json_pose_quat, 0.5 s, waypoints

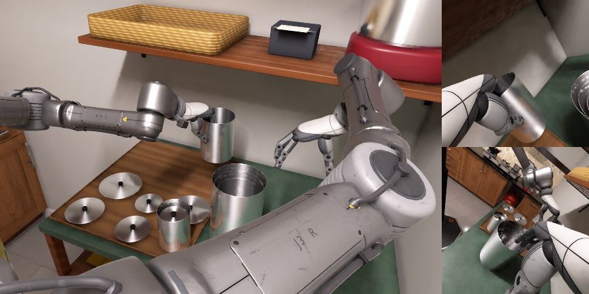R 729 -23 299, -1 0 -100, -45 89 0, 104, tips 9 -10 133, 25 112 135, 6 113 136, -12 113 131. L 682 290 255, 29 2 -96, -95 -6 -29, 0, tips 18 -45 134, 25 -60 134, 6 -58 135, -11 -64 131. Base. Camera 153 -344 733, 58 62 -52, 75 -66 5
{"right": {"position": [0.729, -0.023, 0.299], "rotation": [0.003, 0.234, -0.972, 0.000], "gripper": 0.104, "thumb": [0.009, -0.010, 0.133], "index": [0.025, 0.112, 0.135], "middle": [0.006, 0.113, 0.136], "ring": [-0.012, 0.113, 0.131]}, "left": {"position": [0.682, 0.290, 0.255], "rotation": [0.109, -0.720, 0.678, -0.102], "gripper": 0.000, "thumb": [0.018, -0.045, 0.134], "index": [0.025, -0.060, 0.134], "middle": [0.006, -0.058, 0.135], "ring": [-0.011, -0.064, 0.131]}, "base": [0.000, 0.000, 0.000]}

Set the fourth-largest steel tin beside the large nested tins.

{"right": {"rotation": [0.002, 0.234, -0.972, 0.000], "ring": [-0.012, 0.113, 0.132]}, "left": {"position": [0.579, 0.202, 0.336], "rotation": [0.104, -0.684, 0.714, -0.105], "thumb": [0.019, -0.075, 0.119], "index": [0.022, -0.045, 0.128], "middle": [0.006, -0.048, 0.130], "ring": [-0.011, -0.059, 0.129]}}
